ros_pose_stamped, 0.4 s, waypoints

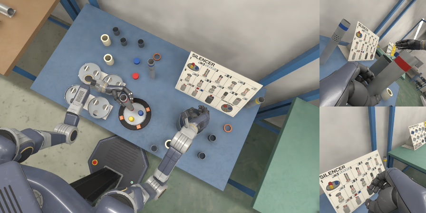R 550 -318 336, 53 37 -77, 57 -82 0, 21, tips 15 29 124, 21 65 125, 4 65 125, -12 65 121, -28 68 109. L 439 25 191, -49 -85 -20, -86 50 0, 29, tips 15 -25 124, 21 -69 125, 5 -70 125, -12 -69 121, -28 -66 109. Base. Camera 325 -229 1260, 16 8 -98, 46 -89 1
right_pose: {position: {x: 0.5497, y: -0.3177, z: 0.3358}, orientation: {x: -0.896, y: -0.283, z: -0.327, w: 0.103}}
right_gripper: {position: 0.0213}
right_thumb: {thumb_x: 0.0146, thumb_y: 0.0290, thumb_z: 0.1242}
right_index: {index_x: 0.0206, index_y: 0.0652, index_z: 0.1249}
right_middle: {middle_x: 0.0042, middle_y: 0.0652, middle_z: 0.1250}
right_ring: {ring_x: -0.0123, ring_y: 0.0654, ring_z: 0.1215}
right_little: {little_x: -0.0280, little_y: 0.0681, little_z: 0.1094}
left_pose: {position: {x: 0.4390, y: 0.0248, z: 0.1913}, orientation: {x: 0.386, y: -0.671, z: 0.315, w: 0.549}}
left_gripper: {position: 0.0291}
left_thumb: {thumb_x: 0.0146, thumb_y: -0.0255, thumb_z: 0.1239}
left_index: {index_x: 0.0210, index_y: -0.0692, index_z: 0.1251}
left_middle: {middle_x: 0.0045, middle_y: -0.0699, middle_z: 0.1252}
left_ring: {ring_x: -0.0118, ring_y: -0.0692, ring_z: 0.1211}
left_little: {little_x: -0.0279, little_y: -0.0660, little_z: 0.1090}
base: {forward: 0.0000, left: 0.0000, turn_left: 0.000}

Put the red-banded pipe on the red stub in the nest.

right_pose: {position: {x: 0.5493, y: -0.3174, z: 0.3361}, orientation: {x: -0.895, y: -0.287, z: -0.326, w: 0.101}}
right_gripper: {position: 0.0216}
right_thumb: {thumb_x: 0.0147, thumb_y: 0.0288, thumb_z: 0.1243}
right_index: {index_x: 0.0206, index_y: 0.0654, index_z: 0.1250}
right_middle: {middle_x: 0.0038, middle_y: 0.0657, middle_z: 0.1251}
right_ring: {ring_x: -0.0123, ring_y: 0.0655, ring_z: 0.1215}
right_little: {little_x: -0.0279, little_y: 0.0682, little_z: 0.1094}
left_pose: {position: {x: 0.4384, y: 0.0244, z: 0.1898}, orientation: {x: 0.391, y: -0.677, z: 0.309, w: 0.541}}
left_gripper: {position: 0.0142}
left_thumb: {thumb_x: 0.0181, thumb_y: -0.0595, thumb_z: 0.1109}
left_index: {index_x: 0.0207, index_y: -0.0489, index_z: 0.1183}
left_middle: {middle_x: 0.0047, middle_y: -0.0583, middle_z: 0.1211}
left_ring: {ring_x: -0.0114, ring_y: -0.0648, ring_z: 0.1201}
left_little: {little_x: -0.0277, little_y: -0.0666, little_z: 0.1090}
base: {forward: -0.0002, left: 0.0003, turn_left: 0.000}
